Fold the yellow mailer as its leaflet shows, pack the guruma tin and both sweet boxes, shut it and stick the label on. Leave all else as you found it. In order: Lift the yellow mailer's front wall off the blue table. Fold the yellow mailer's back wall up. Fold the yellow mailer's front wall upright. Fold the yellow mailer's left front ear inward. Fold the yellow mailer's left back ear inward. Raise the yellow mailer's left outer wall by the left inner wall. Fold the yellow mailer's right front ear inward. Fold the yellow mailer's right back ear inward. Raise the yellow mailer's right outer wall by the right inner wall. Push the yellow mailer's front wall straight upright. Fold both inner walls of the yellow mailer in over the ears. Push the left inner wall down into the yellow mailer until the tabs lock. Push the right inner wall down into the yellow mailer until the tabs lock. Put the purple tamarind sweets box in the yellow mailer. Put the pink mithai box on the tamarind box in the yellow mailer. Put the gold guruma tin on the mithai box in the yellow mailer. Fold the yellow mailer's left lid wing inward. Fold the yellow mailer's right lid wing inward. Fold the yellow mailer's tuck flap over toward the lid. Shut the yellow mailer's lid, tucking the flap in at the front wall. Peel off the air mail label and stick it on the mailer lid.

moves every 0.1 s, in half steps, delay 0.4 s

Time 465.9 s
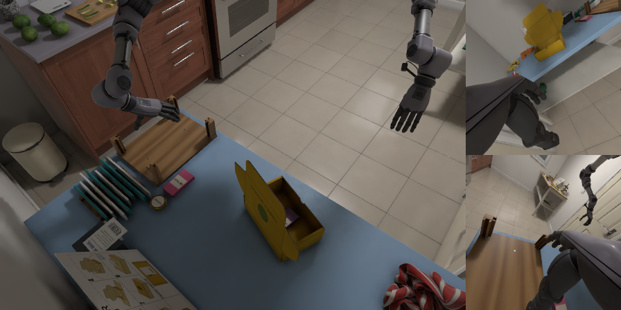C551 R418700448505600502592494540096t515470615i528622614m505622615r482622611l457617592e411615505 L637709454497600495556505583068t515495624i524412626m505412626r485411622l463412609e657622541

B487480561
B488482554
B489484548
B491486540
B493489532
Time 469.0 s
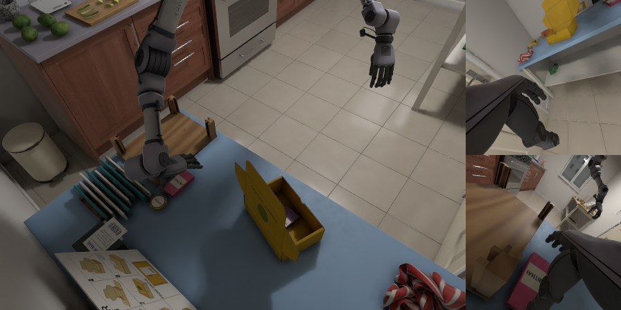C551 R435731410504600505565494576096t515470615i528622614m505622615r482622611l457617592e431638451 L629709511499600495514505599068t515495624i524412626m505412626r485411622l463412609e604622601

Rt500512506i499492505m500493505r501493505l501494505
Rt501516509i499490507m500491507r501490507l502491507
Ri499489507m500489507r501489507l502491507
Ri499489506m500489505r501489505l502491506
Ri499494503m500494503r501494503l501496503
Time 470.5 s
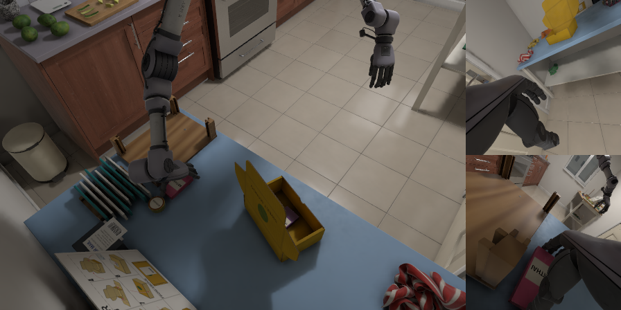C551 R435735408500600500565500576096t515471615i526602626m505604626r484603622l461600604e435640450 L629709511499600495514505599068t515495624i524412626m505412626r485411622l463412609e604622601

hold
hold
hold
hold
hold
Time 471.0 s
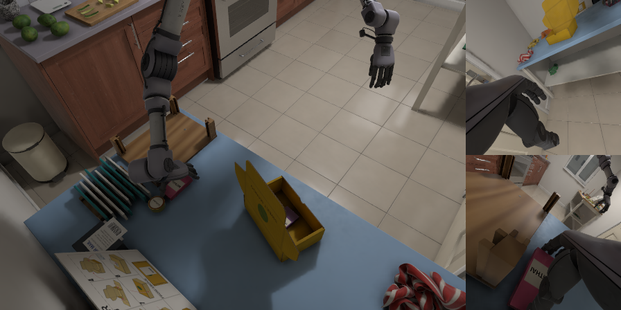C551 R435735408500600500565500576096t515473616i525600626m505603626r484603622l461599605e434640451 L629709511499600495514505599068t515495624i524412626m505412626r485411622l463412609e604622601

hold
hold
hold
hold
hold
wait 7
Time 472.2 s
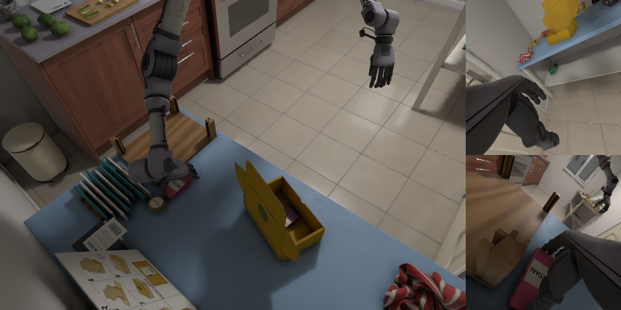C551 R435735408500600500565500576096t515473616i525600626m505603626r484603622l461599605e434640450 L629709511499600495514505599068t515495624i524412626m505412626r485411622l463412609e604622601

hold
hold
hold
hold
hold
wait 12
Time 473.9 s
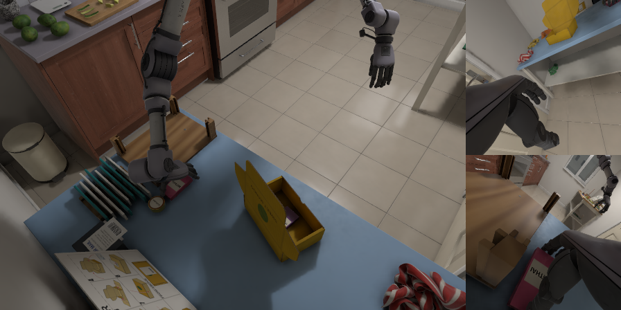C551 R435735408500600500565500576096t515473616i525600626m505603626r484603622l461599605e434640450 L629709511499600495514505599068t515495624i524412626m505412626r485411622l463412609e604622601

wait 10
R508506514
R508496514
R505478512
R501452505t500510503i500497500m500495500r500495500l501498501
R497432501i500498501m500498500r500500499l500501499
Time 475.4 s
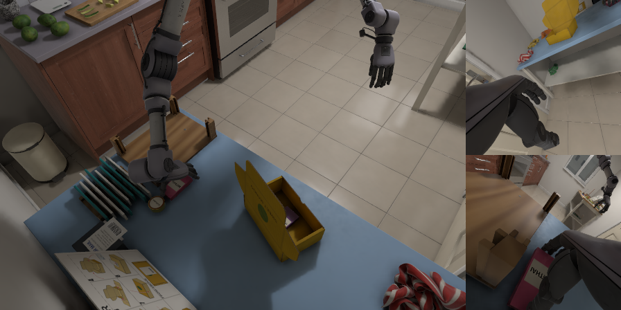C551 R435735408500600500565500576096t515473616i525600626m505603626r484603622l461599605e434640450 L629709511499600495514505599068t515495624i524412626m505412626r485411622l463412609e604622601

R499430502t500506501m500499500r500501500
R503448502t500498500i501506499m500503500
R502474501t500500501
hold
Rt500504502
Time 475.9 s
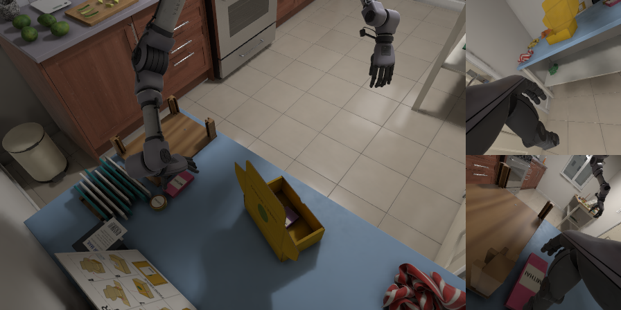C551 R435725410503600503565496576096t515487622i525597627m505600626r484600622l461597606e425636455 L629709511499600495514505599068t515495624i524412626m505412626r485411622l463412609e605622601

Rt500501500
R500510500t500499499i500503499m500502499r500501500l499504498
R498528499499498502500t500494497i501508497m500507497r499506498
R497540498496498502500t500491496i501512494m500511495r499511495l497513492
R497542498496498502500t500491496i501512494m500511495r499510495l498510494
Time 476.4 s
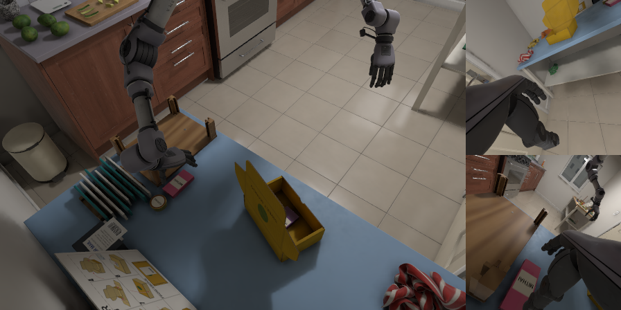C551 R436718410503600504565495576096t515488623i525601626m505602626r484603622l461597606e419632456 L629709511499600495514505599068t515495624i524412626m505412626r485411622l463412609e604622601

R495540497496498502500i501507496r499507497
R498536499498498503500i501506496l499503497
R498532499i501506496
R498528499i501506496l499503498
R499526497t500500499i501505496
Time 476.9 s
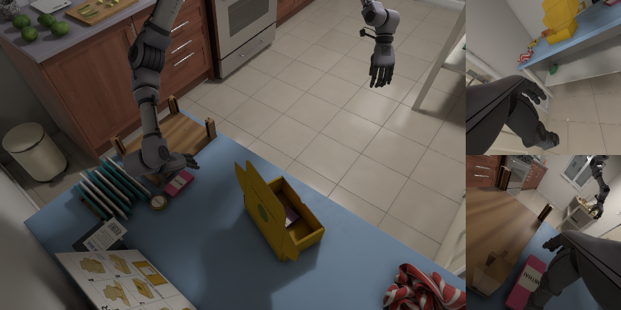C551 R435726410502600503564496577096t515480619i526609623m505613621r483613618l459607600e425636454 L629709511499600495514505599068t515495624i524412626m505412626r485411622l463412609e604622601

R500526500i500504497
R502520501i500503497
Ri500503497
Ri500503497
Rt500502501i500497501m500498501r500497502l502491506
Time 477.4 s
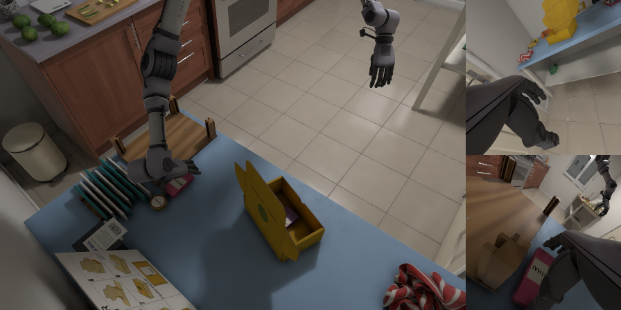C551 R434734409501600502563498577096t515478618i527612622m505616620r483616617l459610598e434639449 L629709511499600495514505599068t515495624i524412626m505412626r485411622l463412609e604622601

Rt500505503i499490504m500495503r501493504l502489507
Rt500508505i499494502m500492505r501490505
Rt500502501i500499500m500490504r501493503
Rt500497498i500498500m500501499r501494501
Rt500501500i500496502m500503498
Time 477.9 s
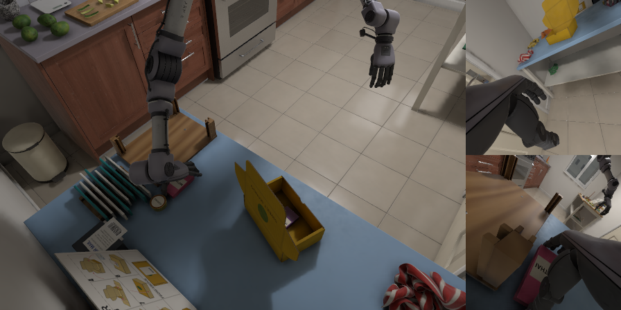C551 R434737409501600502563498577096t515479618i526610623m505616620r483615617l459608599e438640447 L629709511499600495514505599068t515495624i524412626m505412626r485411622l463412609e604622601

Rt500507503i500495502m500503499
Rt500509503
Rt500512503i499492502m500495502r500499500l500502499
Rt500509502i499490502m500495502r500495500l500499500
Ri499489503r500496501
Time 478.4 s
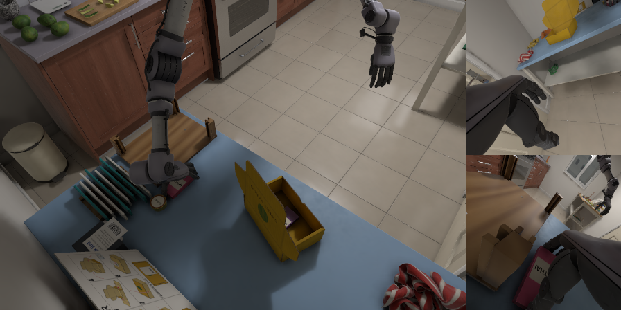C551 R434737409501600502563498577096t515477618i526604625m505610623r484604622l461597606e437640447 L629709511499600495514505599068t515495624i524412626m505412626r485411622l463412609e604622601

Rr500495501l500501500
hold
hold
hold
hold
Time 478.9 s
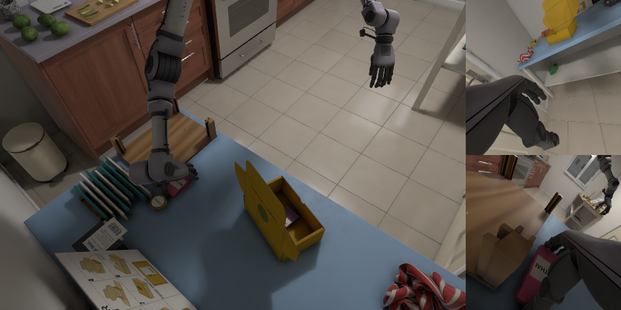C551 R434737409501600501563498577096t515484620i526605624m505606625r484603621l462594607e437640448 L629709511499600495514505599068t515495624i524412626m505412626r485411622l463412609e604622601

hold
R499500502
Rt499505501
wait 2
R500492500
R500478500
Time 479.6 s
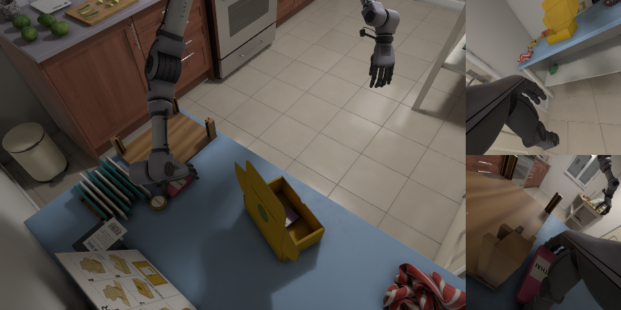C551 R434737409501600501563498577096t515484620i526605624m505605625r484603621l461597606e437640448 L629709511499600495514505599068t515495624i524412626m505412626r485411622l463412609e604622601

R499458497
R502440497
R502432497
R504436498
R503462499
hold
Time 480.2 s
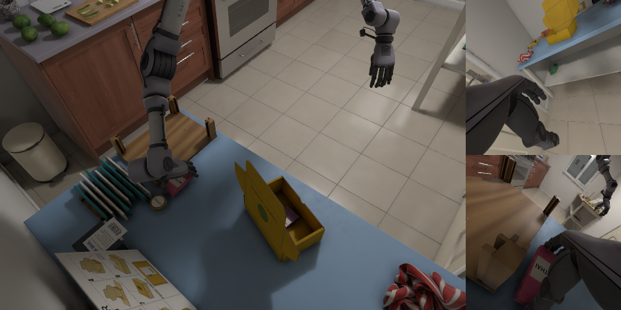C551 R434732409501600502563498577096t515483620i526605625m505605625r484603621l461597606e431639452 L629709511499600495514505599068t515495624i524412626m505412626r485411622l463412609e604622601

R502500501
hold
R506498501
R541494517500504500500
R579488532500508500500
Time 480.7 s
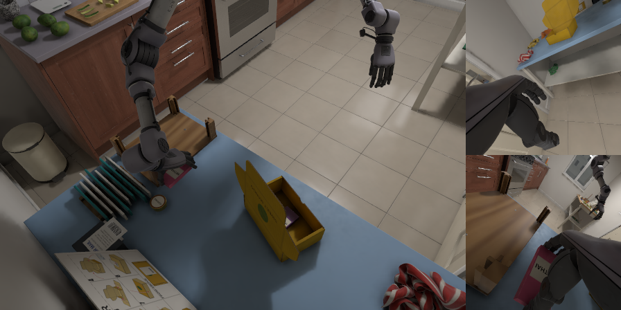C551 R435719409501600502563498577096t515483620i526605625m505605625r484603621l461597606e420633456 L629709511499600495514505599068t515495624i524412626m505412626r485411622l463412609e604622601

R597486540499510497500
R598486538499510497500t500505501r500495501
R601486533501516498500
R605486526501522498500
R604488512500532500500
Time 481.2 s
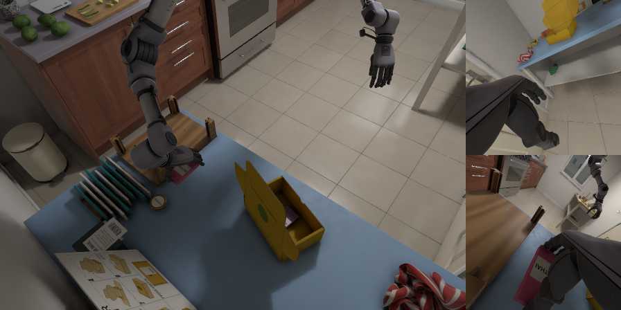C551 R444718412501600502566498575096t515483620i526605625m505605625r484603621l461597606e418633461 L629709511499600495514505599068t515495624i524412626m505412626r485411622l463412609e604622601

R603488497500540500500
R603488486499548497500
R601488477499554497500
R592490468499556497500
R587492460499558497500
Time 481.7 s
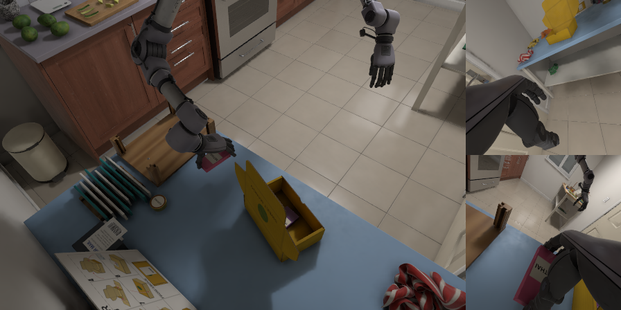C551 R472714420501600501579498561096t515483620i526604625m505605625r484602621l461597606e423640471 L629709511499600495514505599068t515495624i524412626m505412626r485411622l463412609e604622601

R582494455499562497500
R574494452498560499500
R567494448498560499500
R563496446498560499500
R557498445498560499500
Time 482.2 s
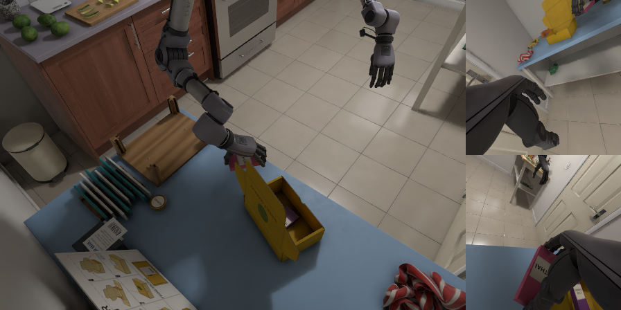C551 R499711413503600500599497515096t515483620i526604625m505605625r484602621l461597606e440650478 L629709511499600495514505599068t515495624i524412626m505412626r485411622l463412609e604622601

R552498442498560499500
R546498436500562500500
R540500438499560502500
R534502434497558501500
R525502429497558501500
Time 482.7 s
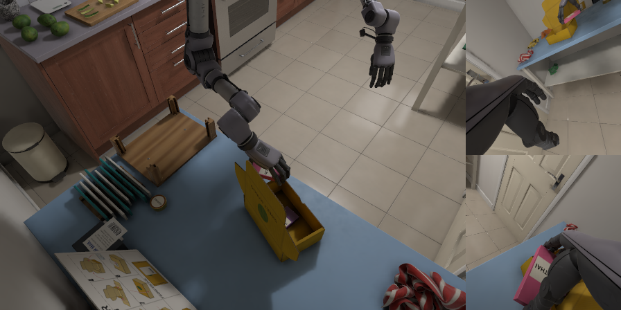C551 R517710399504600498591496459096t515483620i526604625m505605625r484602621l461597606e462656482 L629709511500600495514505599068t515495624i524412626m505412626r485411622l463412609e604622601

R506504418499558502500
R491512419499552502500
R489532447499532502500
R493552484
R495564501
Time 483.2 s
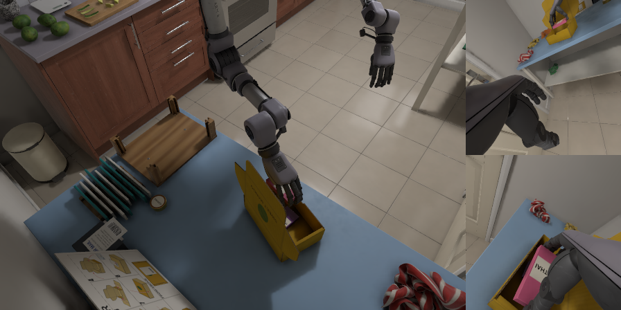C551 R528710380503600496553495415096t515483620i526604625m505605625r484602621l461597606e483656477 L629709511499600495514505599068t515495624i524412626m505412626r485411622l463412609e604622601

R496562500
R498554499
R497544501
R497530501
R498522499t500504501i500493502r500497501
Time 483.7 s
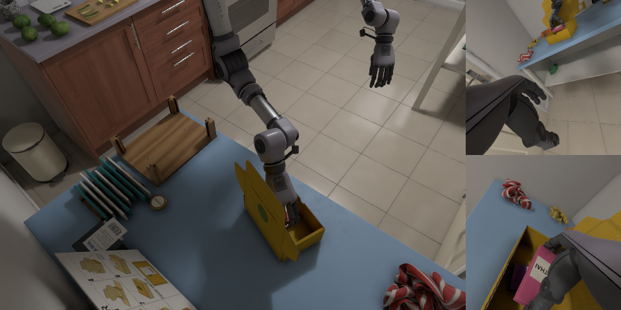C551 R527720369502600496531495405096t515483620i526604625m505605625r484602621l461597606e488653467 L629709511499600495514505599068t515495624i524412626m505412626r485411622l463412609e604622601

R500512500t500501500i500498500r500499500
Rt500499500i500501500r500501500
Rm500501500l500501500
Rt500500499m500502500r500501500
Rt500500499i500499500m500502500r500501500l500501499
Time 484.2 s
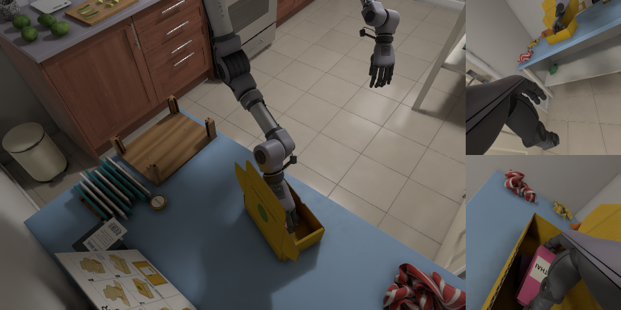C551 R527730369501600495531495405096t515482620i526604625m505605625r484602621l461597606e490652463 L629709511499600495514505599068t515495624i524412626m505412626r485411622l463412609e604622601

Rt500497499i500502499m500504499r500503500l499503498
Rt500493498i501506496m500507496r499507498l498507496
Rt500493498i501508495m500508495r499509496l498511494
Rt500496499i501513491r499508495l498510494
Rt500501500i501508494
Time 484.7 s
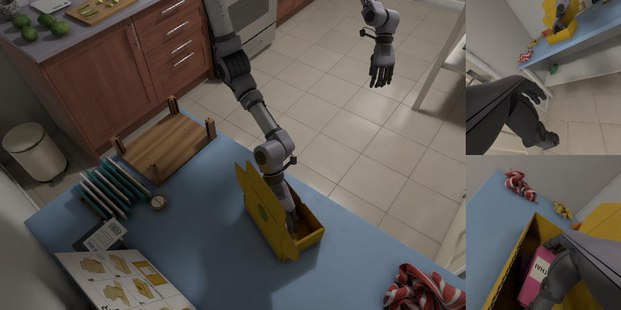C551 R527731369501600495531495405096t515480618i526606624m505607625r484604621l462596606e490652463 L629709511499600495514505599068t515495624i524412626m505412626r485411622l463412609e604622601

Rt500503501i500503497r500502499l499504497
Ri500499501
Ri500499501
Rt500503500l499504497
hold
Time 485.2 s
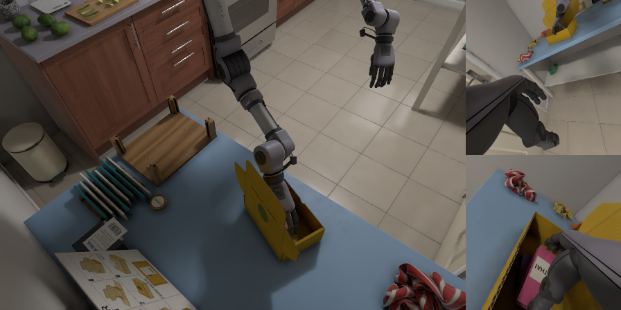C551 R527731369501600495531495405096t515473616i527616618m505616620r483615616l460605601e490652463 L629709511499600495514505599068t515495624i524412626m505412626r485411622l463412609e604622601

hold
Rl499503497
hold
Rl499503497
hold
hold
R499500497
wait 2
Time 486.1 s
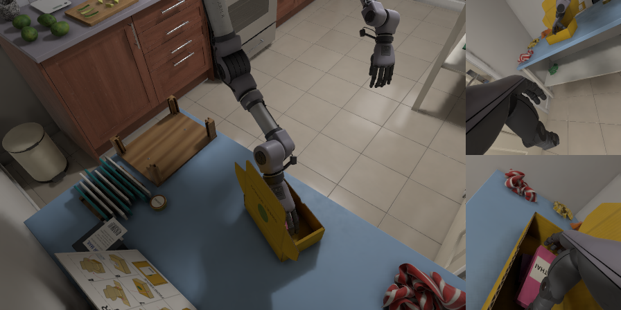C551 R527731369501600495531495405096t515479618i527615619m505616620r483616616l459608599e490652463 L629709511499600495514505599068t515495624i524412626m505412626r485411622l463412609e604622601

hold
R500472500t500499500r500501499
R500444500
R499436502
R500436500t500499500i500501499m500501499r500501499
R500434500
R499440506500496500500t500502501i500498501m500499501r500499501l502493505
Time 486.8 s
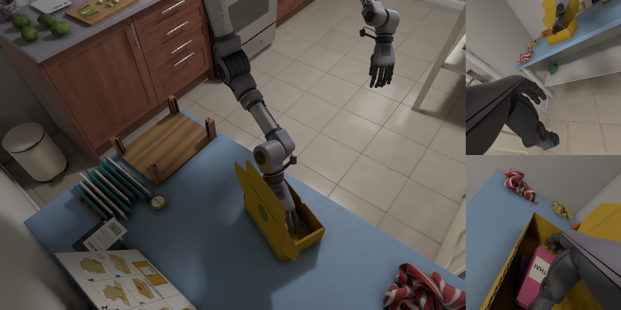C551 R527728369501600495531495405096t515479618i527615619m505616620r483616616l459608599e489652463 L629709511499600495514505599068t515495624i524412626m505412626r485411622l463412609e604622601

R490466538500474500500t500506503i499494504m500495504r501495504l502490506
R477496572500452500500t500509505i499491506m500491506r501492505l502490506
R464508586500442500500t500509505i499490506m500489505r501490505l501497502
R461506584500438500500t500504502i499489503m500489502r501489503l501497501
R457504579500436500500t500505502i499490502m500489501r501489502
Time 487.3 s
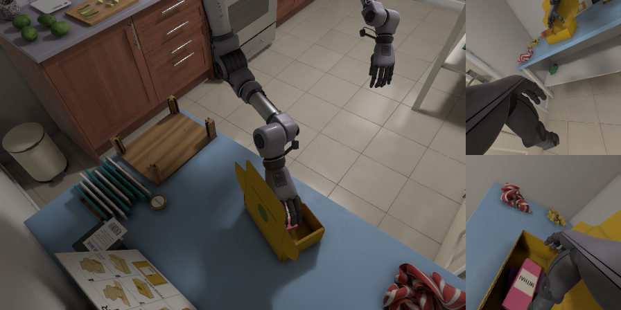C551 R527711369502600495532495405096t515478618i527615618m505617619r483617615l459606601e487654469 L629709511499600495514505599068t515495624i524412626m505412626r485411622l463412609e604622601

R452506579503436499500t500507501i499493500m500495500r501494500
R452506576503438499500t500509501m500495500r500495500
R448506574501438498500t500503501i500497500r500497500
R444508576503438499500t500506502i500496501m500496500
R442508573503440499500t500502500i500499500m500500501r500499500
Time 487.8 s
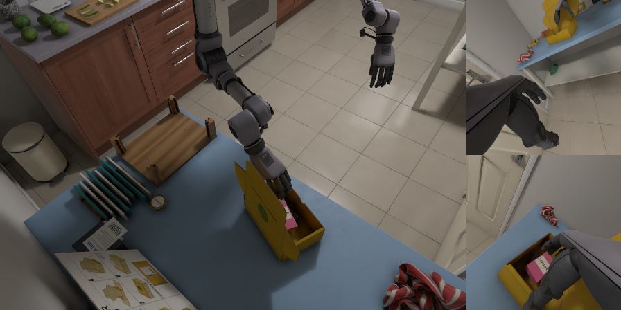C551 R518710391503600495576495435096t515488623i525599625m505601625r484601622l462592608e468657482 L629709511499600495514505599068t515495624i524412626m505412626r485411622l463412609e604622601

R441508570503440499500t500506500i500499500m500499500
R437506570502438501500t500508500i500497500m500499500
R434506570502438501500t500509501i500496501m500497500
R432508569503438499500t500497499i500503500m500501500
R430508566503438499500
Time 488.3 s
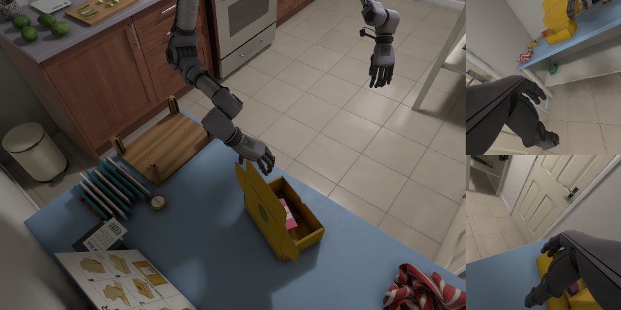C551 R504712412505600499599495488081t515498625i525593626m505595625r485596622l463591608e443652484 L629709511499600495514505599068t515495624i524412626m505412626r485411622l463412609e604622601

R427508562502438501500
R421508561502438501500
R421506553502444501500t500499500
R447504532502466501500
R479502509502488501500
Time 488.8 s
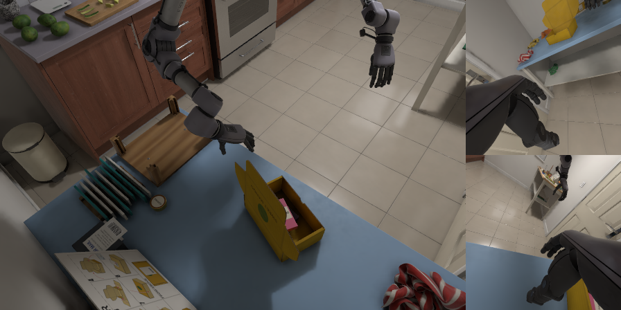C551 R486713431505600502589495545079t515501625i525594626m505595625r485596622l463591608e426644483 L629709511499600495514505599068t515495624i524412626m505412626r485411622l463412609e604622601

hold
hold
hold
R500502500
B501498500
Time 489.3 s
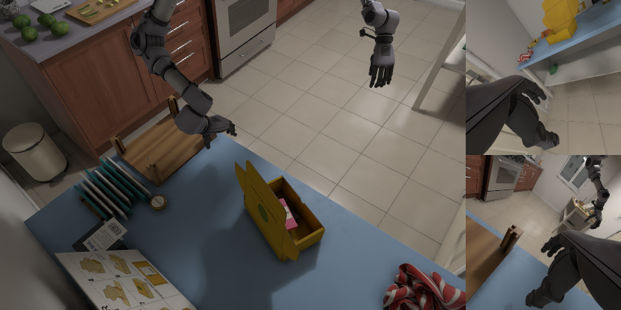C551 R471714442504600504565494576082t515498624i525595626m505596625r485596622l463591608e419639484 L629709511499600495514505599068t515495624i524412626m505412626r485411622l463412609e604622601

B503490500
B506478500
B509467500
B511457500
B513449500
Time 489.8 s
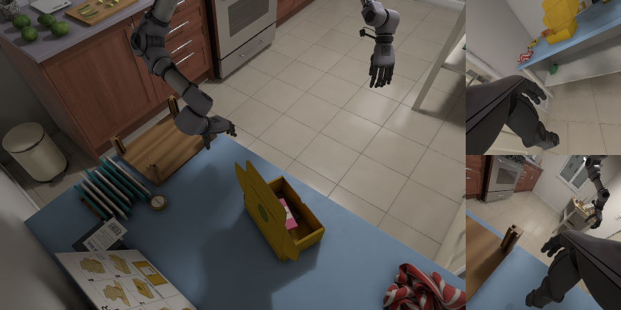C551 R471714441504600504565494576082t515498624i525595626m505596625r485596622l463591608e419639483 L629709511499600495514505599068t515495624i524412626m505412626r485411622l463412609e604622601

B516443500
B517441500
B517439500
B516438500
B515442501
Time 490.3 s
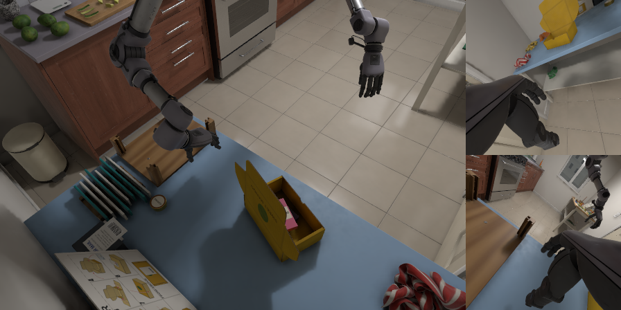C551 R454714425503600504565495576082t515498624i525595626m505596625r485596622l463591608e405639469 L612709495499600495514505599068t515495624i524412626m505412626r485411622l463412609e590622587

B514448501
B513454500
B511461500
B508471500
B504484500
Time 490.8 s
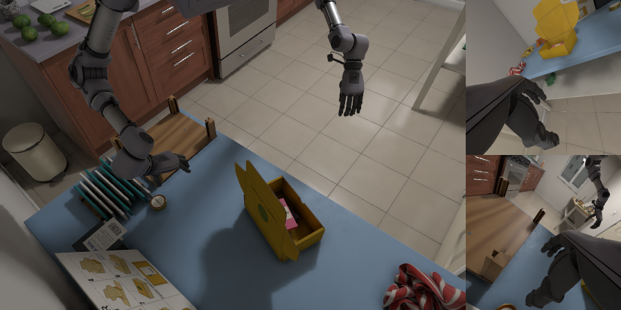C551 R430714400503600504565494576082t515498624i525595626m505596625r485596622l463591608e380639444 L588709470499600495514505599068t515495624i524412626m505412626r485411622l463412609e566622562

hold
hold
hold
hold
hold
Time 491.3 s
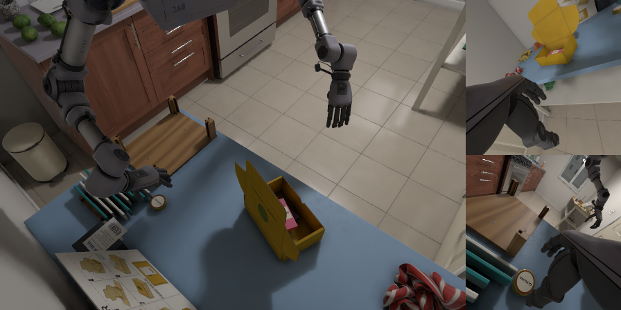C551 R418714388504600504565494576082t515498624i525595626m505596625r485596622l463591608e367639430 L576709458499600495514505599068t515495624i524412626m505412626r485411622l463412609e552622548

hold
R501534498
R501570498
R504580500
R500572500
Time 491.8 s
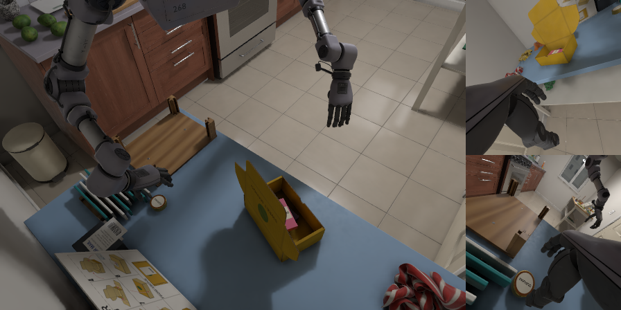C551 R419714389504600504565494576082t515498624i525595626m505596625r485596622l463591608e367639431 L577709459499600495514505599068t515495624i524412626m505412626r485411622l463412609e552622549

R500558500
R502540501
R500518500
hold
hold
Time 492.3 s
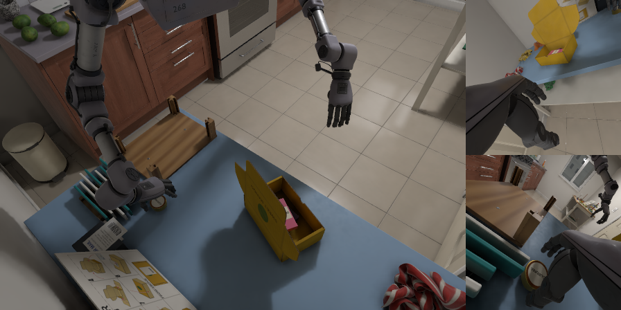C551 R419732388504600505565494576082t515498624i525595626m505596625r485596622l463591608e379647431 L577709458499600495514505599068t515495624i524412626m505412626r485411622l463412609e552622549

Rt500502500i500499500m500498500r500498500l500498501
Rt500506500i500495500m500495500r500495500l501495501
Rt500509500i499492500m500492500r501492500l502492501
Rt500510500i499490500m500490500r501490500l502491500
Rt500511500i499490500m500489500r501489500l501496500
Rt500510500i499490500m500489500r501489500l501497500
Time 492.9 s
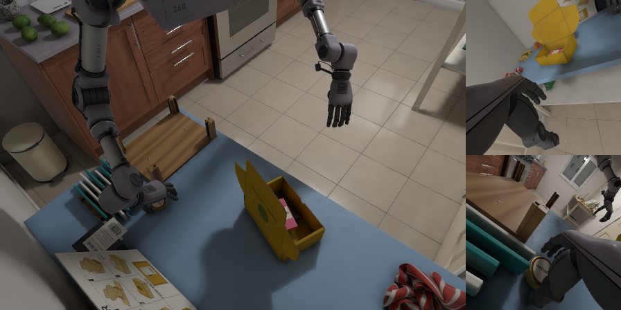C551 R419736388504600504565494576082t515499624i525595626m505595625r485595622l463590609e383649431 L577709458499600495514505599068t515495624i524412626m505412626r485411622l463412609e552622549

Rt500503500i500499500m500499500r500495500
Rt500506500i500499500m500500499r500498500
Rt501510499i500498499
Rt500508499m500498499
Rt500509499i500494500m500494500r500497500l501497500
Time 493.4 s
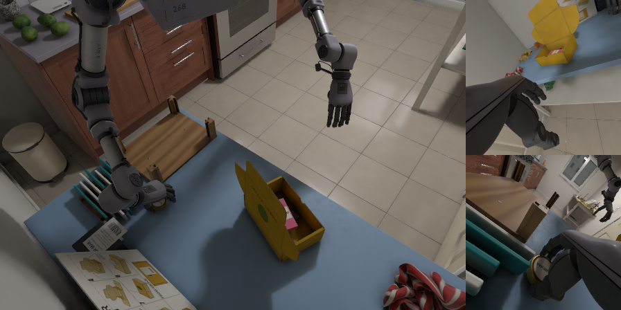C551 R419736388504600504565494576054t515512624i524581626m505581626r486580622l465580610e382649431 L577709458499600495514505599068t515495624i524412626m505412626r485411622l463412609e552622549

Ri499493500
Rr500497500
Rt501509499
hold
hold
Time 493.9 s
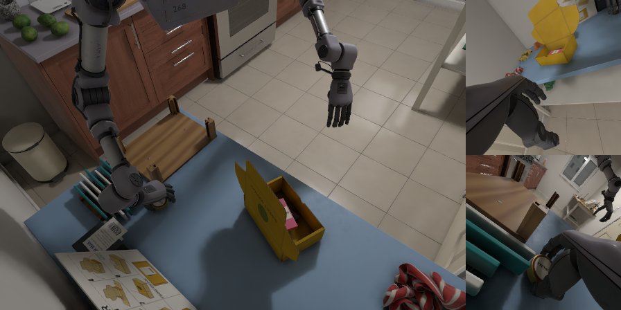C551 R419736388504600504565494576052t515515624i524581625m505582625r486578622l466578610e382649431 L577709458499600495514505599068t515495624i524412626m505412626r485411622l463412609e552622549

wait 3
R500490500
R500478500
R500458500
R500442500
R498432499
R500436500500500500500
